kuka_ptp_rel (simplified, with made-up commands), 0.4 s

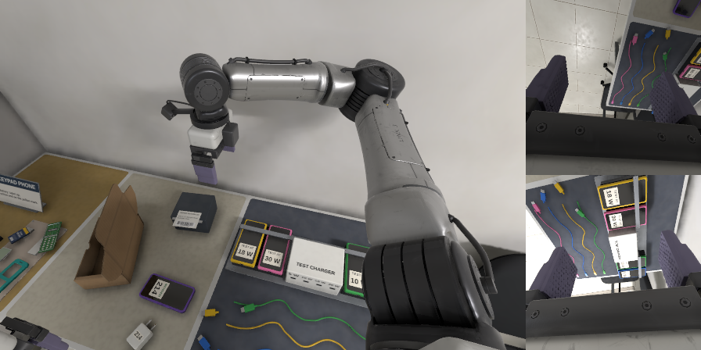R joints 140 82 -126 118 102 -99 35, 382 -444 392, 0 0 -100, 0 -100 0, 94. L joints 98 14 -82 100 100 -98 88, 448 -28 397, 0 0 -100, 0 -100 0, 94. Torso joints 453. Base. Head -75 45. Camera 182 -78 755, 19 -68 -71, -96 -27 0

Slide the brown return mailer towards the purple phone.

R: PTP_REL {A1 -0.07, A2 -0.36, A3 -0.01, A4 -0.38, A5 0.04, A6 0.26, A7 -0.13}
L: PTP_REL {A1 0.10, A2 -0.05, A3 0.01, A4 -0.43, A5 -0.10, A6 -0.08, A7 -0.38}
SET_base({forward 15.8, left 0.0, turn_left 0.00})
